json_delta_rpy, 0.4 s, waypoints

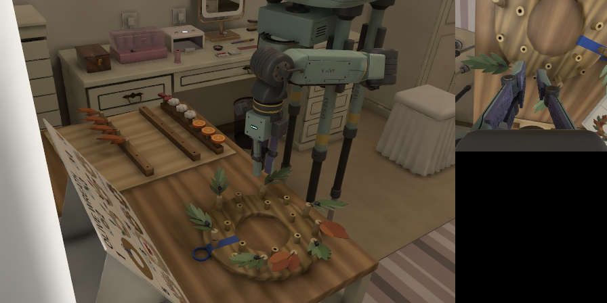R 628 259 139, 0 1 -100, 100 1 0, 17. Base. Camera 1293 723 672, -65 -55 -52, -67 74 5

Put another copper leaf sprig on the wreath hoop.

{"arm": {"position": {"x": 19.8, "y": -145.0, "z": -0.8}, "rotation": {"roll": -0.3, "pitch": -0.1, "yaw": -21.7}}, "base": {"forward": -0.2, "left": -0.1, "turn_left": 0.0}}
